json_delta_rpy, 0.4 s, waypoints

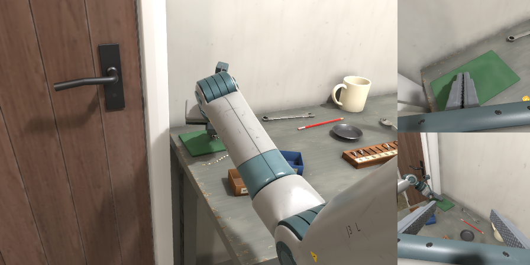R 638 -214 319, 63 70 -33, 74 -68 -4, 128. L 803 241 33, 69 -14 -71, -21 -98 0, 3. Camera 41 426 475, 85 -17 -50, -18 -98 2

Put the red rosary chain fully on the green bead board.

{"right": {"position": {"x": 0.4, "y": -0.4, "z": 0.0}, "rotation": {"roll": 0.0, "pitch": -0.1, "yaw": 0.0}}, "left": {"position": {"x": -0.1, "y": -0.5, "z": 0.0}, "rotation": {"roll": -0.2, "pitch": 0.1, "yaw": -0.6}, "grip": 0.28}}
